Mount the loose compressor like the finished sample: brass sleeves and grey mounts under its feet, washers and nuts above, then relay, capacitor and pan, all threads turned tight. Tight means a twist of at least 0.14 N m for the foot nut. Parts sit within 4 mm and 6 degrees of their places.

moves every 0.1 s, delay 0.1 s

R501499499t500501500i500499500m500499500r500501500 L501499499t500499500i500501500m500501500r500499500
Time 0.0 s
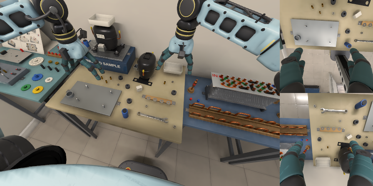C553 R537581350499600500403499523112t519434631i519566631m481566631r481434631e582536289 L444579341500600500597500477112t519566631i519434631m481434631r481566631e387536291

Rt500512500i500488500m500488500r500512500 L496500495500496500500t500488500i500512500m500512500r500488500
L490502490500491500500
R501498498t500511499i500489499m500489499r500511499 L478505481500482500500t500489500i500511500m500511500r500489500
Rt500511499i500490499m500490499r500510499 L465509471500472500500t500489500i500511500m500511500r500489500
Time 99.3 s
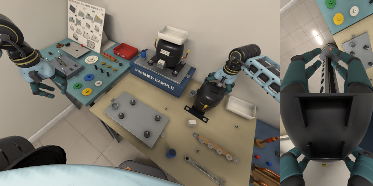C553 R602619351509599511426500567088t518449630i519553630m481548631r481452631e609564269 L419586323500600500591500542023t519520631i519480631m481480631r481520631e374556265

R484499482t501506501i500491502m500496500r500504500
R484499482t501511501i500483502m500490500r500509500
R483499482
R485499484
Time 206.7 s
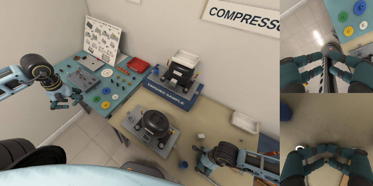C553 R581674271500600500551500586000t519494610i519507610m481512609r481488609e623569232 L420613324500600500590500544014t519515609i519485609m481485609r481515609e375558262

Rt500502499i500497498m500495498r500505498
Ri500498499m500497499r500503499
R501498499
R501496499
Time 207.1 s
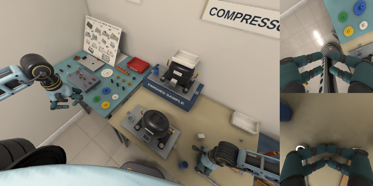C553 R581674271500600500551500586000t519494608i519507608m481510608r481490608e623569233 L420613324500600500590500544014t519515609i519485609m481485609r481515609e375558262

R501491499
R500488499
R500489499
hold
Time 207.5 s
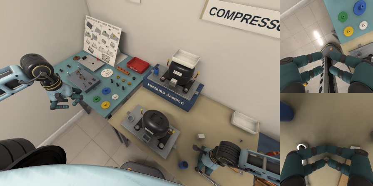C553 R581672271500600500551500586000t519494608i519507608m481510609r481490608e624568231 L420613324500600500590500544014t519515609i519485609m481485609r481515609e375558262

hold
hold
hold
hold
R493492499
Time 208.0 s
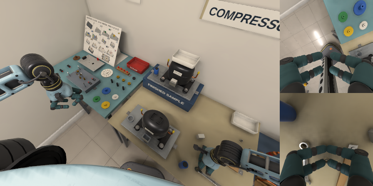C553 R581670271500600500551500586000t519494608i519507608m481510609r481490608e624567231 L420613324500600500590500544014t519515609i519485609m481485609r481515609e375558262

R484485499500499500500
R469474499500498500500
R455466499500497500500e498503516
R445462499500496500500e495507526
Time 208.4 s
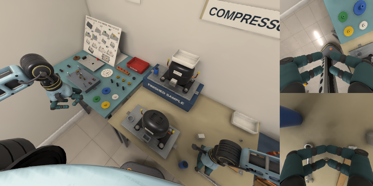C553 R578668271500600500551500586000t519494608i519507608m481510609r481490608e624567231 L420613324500600500590500544014t519515609i519485609m481485609r481515609e375558262

R439462499500496500500
R435467500500495500500
R432474501500494500500t500500499
R430483502500492500500i500499499
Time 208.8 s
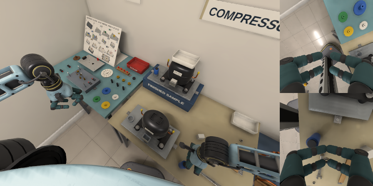C553 R559655272500600500547500588000t519494608i519507608m481510609r481490608e622571241 L420614324500600500590500544014t519515609i519485609m481485609r481515609e375558262

R428491503500491500500
R427499504500490501500t500501500
R426504504500490501500i500498499
R426507505501490501500
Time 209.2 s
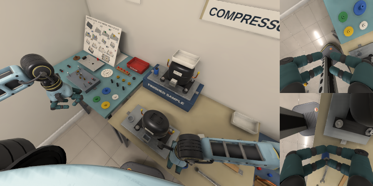C553 R536651273501600500539500592000t519494608i519507608m481510609r481490608e609582260 L420614323500600500590500544014t519515609i519485609m481485609r481515609e375558262

R426508505501490501500
R427509508501490501500
R428509512501489501500
R434509524501487501500
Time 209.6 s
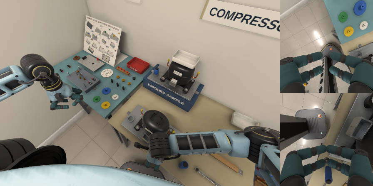C553 R513654275501600500528500596000t519494609i519507608m481510609r481490608e588591274 L420614323500600500590500544014t519515609i519485609m481485609r481515609e375558262

R443508537500485501500
R460507552500483501500
R475505563500482501500
R488504570501482502500
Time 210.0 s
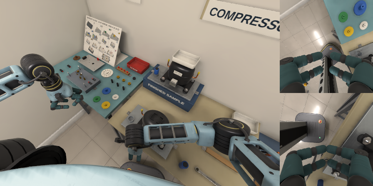C553 R495657283501600500516500599000t519494609i519507608m481510609r481490608e569592281 L420614323500600500590500544014t519515609i519485609m481485609r481515609e375558262

R496504570501483502500
R501508558501487501500
R502511542501490501500
R503510524
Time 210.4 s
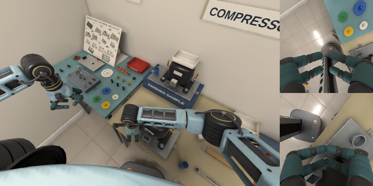C553 R490658304501600499497501600000t519494609i519507608m481510609r481490608e562587285 L420614323500600500590500544014t519515609i519485609m481485609r481515609e375558262

hold
hold
hold
R501500500
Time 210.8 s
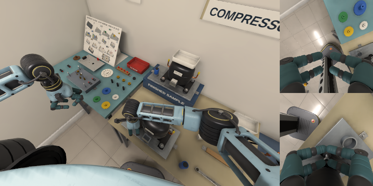C553 R491661312500600499490501600000t519494609i519507608m481510609r481490608e560586286 L420614323500600500590500544014t519515609i519485609m481485609r481515609e375558262

hold
hold
R500502499
R500505499
R500507499
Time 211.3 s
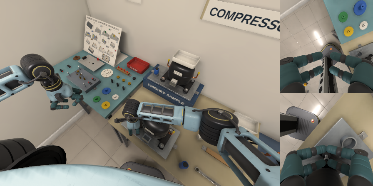C553 R491662312500600500490500599000t519494609i519507608m481510609r481490608e560586286 L420614323500600500590500544014t519515609i519485609m481485609r481515609e375558262

R501508499
hold
R501503499
hold
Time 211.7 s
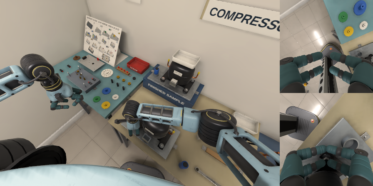C553 R491664313500600500490500600000t519494609i519507608m481510608r481490608e559587285 L420614323500600500590500544014t519515609i519485609m481485609r481515609e375558262

hold
R501500499
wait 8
Rt500500499i500499500m500499500r500501500
Rt500496500i500503500m500502500r500499500
Rt500492501i500507501m500505501r500496501
Rt500492501i500508501r500495501
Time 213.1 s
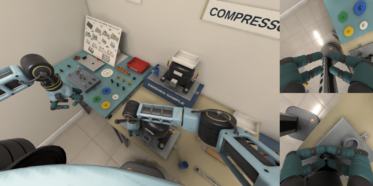C553 R491664312500600500490500600000t519493608i519507608m481510608r481490608e559587285 L420614323500600500590500544014t519515609i519485609m481485609r481515609e375558262

Rr500495501
Rt500498500i500503500m500502500r500497500
Rr500499500
hold
hold
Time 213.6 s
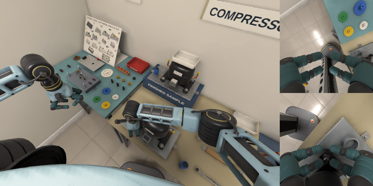C553 R491664312500600500490500600014t519485609i519515609m481515609r481485609e559587285 L420614323500600500590500544014t519515609i519485609m481485609r481515609e375558262

R501500499
R501494499
R501485499
R500468499
R501452499
R500439498
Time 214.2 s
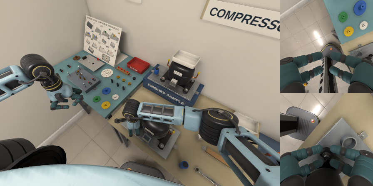C553 R491660312500600500490500600014t519485609i519515609m481515609r481485609e560586286 L420614323500600500590500544014t519515609i519485609m481485609r481515609e375558262

R501432499
R505431498500501500500
R512431497500503499500e514475509
R527442495500513499500e526483503
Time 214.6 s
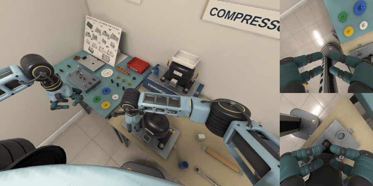C553 R491643313499600500490500600014t519485609i519515609m481515609r481485609e564578290 L420614323500600500590500544014t519515609i519485609m481485609r481515609e375558262

R544459494499528499500
R559476492499540500500
R568488492499545500500
R572495491499547500500
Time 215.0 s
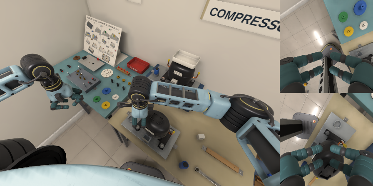C553 R500626311500600501507499600014t519485609i519515609m481515609r481485609e576574289 L420614323500600500590500544014t519515609i519485609m481485609r481515609e375558262

R573499491499547499500
R573500490499547499500
R572500490499547499500
R573500490500547500500
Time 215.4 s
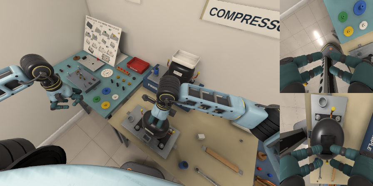C553 R521624309499600500555500584014t519485609i519515609m481515609r481485609e595575280 L420614323500600500590500544014t519515609i519485609m481485609r481515609e375558262

R573501490499546500500
R573502489499547499500
R572503487499548499500
R571505482500550499500
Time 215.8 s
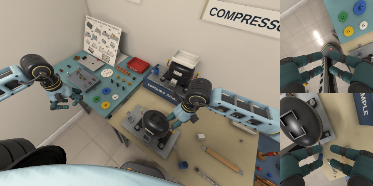C553 R547624306499600500591501541014t519485609i519515609m481515609r481485609e611573264 L420614323500600500590500544014t519515609i519485609m481485609r481515609e375558262

R568508476500551499500
R564512468500551500500
R558516461499550500500
R551520455499549500500
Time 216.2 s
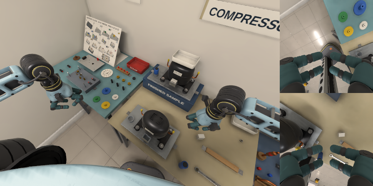C553 R568626300499600501599501487014t519485609i519515609m481515609r481485609e622568244 L420614323500600500590500544014t519515609i519485609m481485609r481515609e375558262

R545523449499547500500
R538526445499545499500
R532528442499544499500
R528529440499543500500
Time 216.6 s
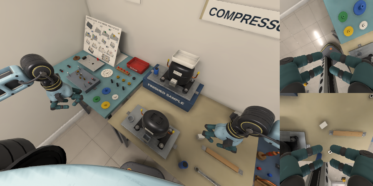C553 R583633285499600500579501438014t519485609i519515609m481515609r481485609e625558224 L420614323500600500590500544014t519515609i519485609m481485609r481515609e374558262

R526529439500542500500
R526529439500541500500
R525529439500541500500
R526529438499542500500
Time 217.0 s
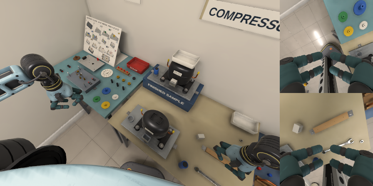C553 R592643266500600501543501409014t519485609i519515609m481515609r481485609e624547210 L420614324500600500590500544014t519515609i519485609m481485609r481515609e375558262

R526529438499542500500
R526529438499542500500e491482483
R525529439499541500500e492489484
R525529439499541500500
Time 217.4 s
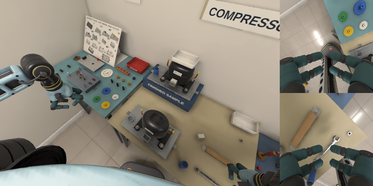C553 R600653247500600500498500400014t519485609i519515609m481515609r481485609e621538203 L420614324500600500590500544014t519515609i519485609m481485609r481515609e375558262

R524529440499541500500
R521529449499534500500
R515528463500524500500
R508522479500514500500
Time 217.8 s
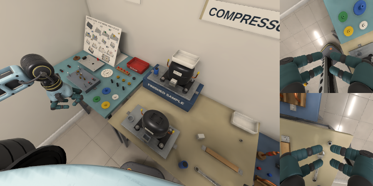C553 R607661231500600500459500409014t519485609i519515609m481515609r481485609e619537200 L420614324500600500590500544014t519515609i519485609m481485609r481515609e375558262

hold
hold
hold
R500500499
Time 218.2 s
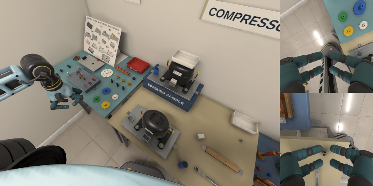C553 R610668223499600501445500417014t519485609i519515609m481515609r481485609e619541200 L420614324500600500590500544014t519515609i519485609m481485609r481515609e374558262

hold
hold
R501501502500495500500
R501502505500487500500
R502507507500480500500
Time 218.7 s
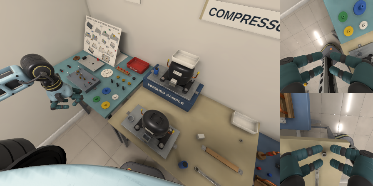C553 R610668223500600500445500416014t519485609i519515609m481515609r481485609e620541200 L420614324500600500590500544014t519515609i519485609m481485609r481515609e375558263

R503513509500476499500
R503517507500480499500
R502518505500487500500
R501514502
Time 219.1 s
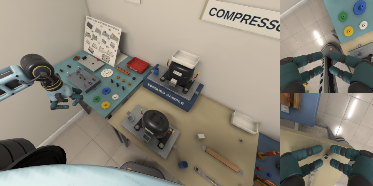C553 R611671226500600500465500406014t519485609i519515609m481515609r481485609e621544204 L420614324500600500590500544014t519515609i519485609m481485609r481515609e375558262

R500508501
hold
hold
hold
Rt500505500i500495500m500495500r500505500
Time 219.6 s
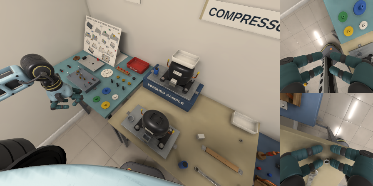C553 R611675226500600500470500404014t519485609i519515609m481515609r481485609e622547206 L420614324500600500590500544014t519515609i519485609m481485609r481515609e375558262

hold
Rt500505500i500495500m500495500r500505500
Rt500505500i500495500m500501500r500499500
Rt500505500i500495500
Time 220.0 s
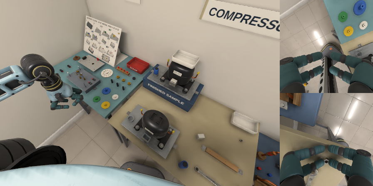C553 R611675227500600500470500404005t519490609i519511609m481512610r481488610e622547206 L420614324500600500590500544014t519515609i519485609m481485609r481515609e375558262

Rt500505500i500495500
Rt500500499i500499499m500497499r500503499
Rt500501498i500498497m500495497r500505497
Ri500497497m500495497r500505497
hold
R500498499i500498498m500496498r500504498
R500490499
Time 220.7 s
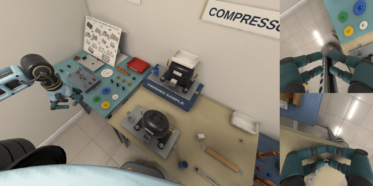C553 R611675227499600500470500404000t519494608i519507608m481511608r481488608e622547206 L420614324500600500590500544014t519515609i519485609m481485609r481515609e375558262

R499479500
R497463504t500502499i500497498m500497499r500503499
R493452510500501500500t500501500i500499500m500499500r500501500
R483455524500507500500
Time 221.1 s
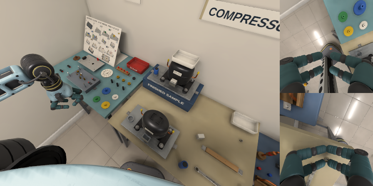C553 R611669227500600500470500405000t519494608i519507608m481510608r481490608e621542203 L420614324500600500590500544014t519515609i519485609m481485609r481515609e374558262

R474466538500513500500
R466480549500517500500i500498499m500498499r500502499
R462490555500519500500
R459496555500519500500
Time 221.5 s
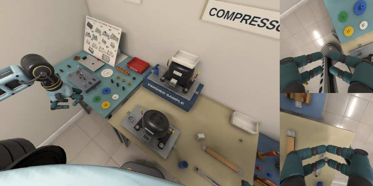C553 R605657237500600500460500408000t519494609i519507609m481510608r481490608e619537201 L420614324500600500590500544014t519515609i519485609m481485609r481515609e375558263

R455498553500520500500
R451498550501520500500
R447498545501520500500
R442499540501520500500
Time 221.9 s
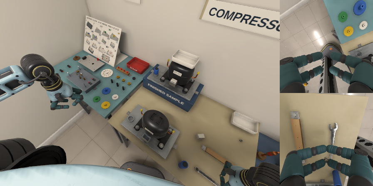C553 R591656254500600500441500419000t519494609i519507609m481510608r481490608e623549209 L420614324500600500590500544014t519515609i519485609m481485609r481515609e374558262

R439499535500519500500
R437499531500519500500
R436499528500519500500e488548558
R435499526501519500500e481546560
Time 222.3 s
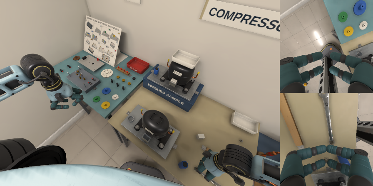C553 R575656265500600500427500431000t519494609i519507609m481510608r481490608e625564225 L420614324500600500590500544014t519515609i519485609m481485609r481515609e375558262

R435499525501519500500
R434499525501519500500
R434499525500520501500
R435501524500520501500
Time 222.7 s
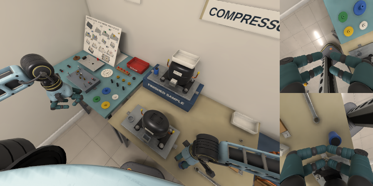C553 R552656275501600500413501450000t519494609i519507609m481510608r481490608e618579244 L420614324500600500590500544014t519515609i519485609m481485609r481515609e375558262

R440504523501518501500
R456512517501513500500
R473517509
R488515504
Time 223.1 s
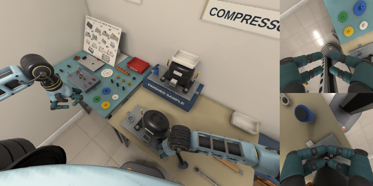C553 R535657282500600500406500467000t519494609i519507609m481510608r481490608e604591257 L420614323500600500590500544014t519515609i519485609m481485609r481515609e375558262

hold
hold
hold
hold
